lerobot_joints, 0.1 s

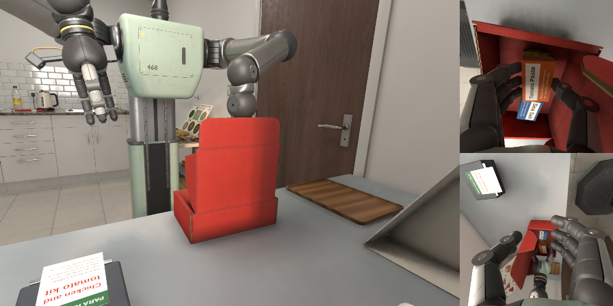R joints 124 59 -116 122 -70 10 -23, 504 -255 1104, 22 16 -96, -97 8 -21, 45, tips 0 -32 144, 23 31 146, 0 31 146, -23 31 146. L joints 91 15 -113 85 -67 0 -17, 555 65 893, 5 1 -100, 100 3 5, 42, tips 0 31 145, 23 -29 147, 0 -29 147, -23 -28 147. Torso joints 801. Base. Camera 1074 -290 1146, -83 50 -22, 51 86 3
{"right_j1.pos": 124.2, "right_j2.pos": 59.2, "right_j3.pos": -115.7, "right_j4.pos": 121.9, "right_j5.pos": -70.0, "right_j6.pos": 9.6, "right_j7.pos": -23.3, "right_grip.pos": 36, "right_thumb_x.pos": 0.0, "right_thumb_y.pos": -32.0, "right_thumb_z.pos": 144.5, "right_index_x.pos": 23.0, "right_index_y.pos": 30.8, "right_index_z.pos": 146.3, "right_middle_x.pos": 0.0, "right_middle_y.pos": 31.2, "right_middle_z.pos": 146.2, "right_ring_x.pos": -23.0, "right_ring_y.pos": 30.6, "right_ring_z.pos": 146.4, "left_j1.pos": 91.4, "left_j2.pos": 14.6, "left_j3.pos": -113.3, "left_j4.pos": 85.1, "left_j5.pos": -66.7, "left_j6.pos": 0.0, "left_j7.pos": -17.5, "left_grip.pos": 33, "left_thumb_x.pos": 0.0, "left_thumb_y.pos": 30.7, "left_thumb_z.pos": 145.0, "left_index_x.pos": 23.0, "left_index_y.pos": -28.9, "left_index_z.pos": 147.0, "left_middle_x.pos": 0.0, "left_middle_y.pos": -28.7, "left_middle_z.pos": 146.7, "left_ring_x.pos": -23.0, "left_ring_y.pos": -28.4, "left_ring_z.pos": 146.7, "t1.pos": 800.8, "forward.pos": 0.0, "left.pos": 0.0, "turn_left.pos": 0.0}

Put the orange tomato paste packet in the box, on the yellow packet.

{"right_j1.pos": 124.2, "right_j2.pos": 59.2, "right_j3.pos": -115.7, "right_j4.pos": 122.0, "right_j5.pos": -70.0, "right_j6.pos": 9.7, "right_j7.pos": -23.3, "right_grip.pos": 36, "right_thumb_x.pos": 0.0, "right_thumb_y.pos": -32.3, "right_thumb_z.pos": 144.5, "right_index_x.pos": 23.0, "right_index_y.pos": 31.0, "right_index_z.pos": 146.3, "right_middle_x.pos": 0.0, "right_middle_y.pos": 31.4, "right_middle_z.pos": 146.2, "right_ring_x.pos": -23.0, "right_ring_y.pos": 30.6, "right_ring_z.pos": 146.3, "left_j1.pos": 89.3, "left_j2.pos": 14.1, "left_j3.pos": -114.3, "left_j4.pos": 83.6, "left_j5.pos": -64.9, "left_j6.pos": -1.7, "left_j7.pos": -18.4, "left_grip.pos": 21, "left_thumb_x.pos": 0.0, "left_thumb_y.pos": 21.7, "left_thumb_z.pos": 143.0, "left_index_x.pos": 23.0, "left_index_y.pos": -23.9, "left_index_z.pos": 146.0, "left_middle_x.pos": 0.0, "left_middle_y.pos": -24.7, "left_middle_z.pos": 145.7, "left_ring_x.pos": -23.0, "left_ring_y.pos": -24.4, "left_ring_z.pos": 145.7, "t1.pos": 800.9, "forward.pos": 0.0, "left.pos": 0.0, "turn_left.pos": 0.0}
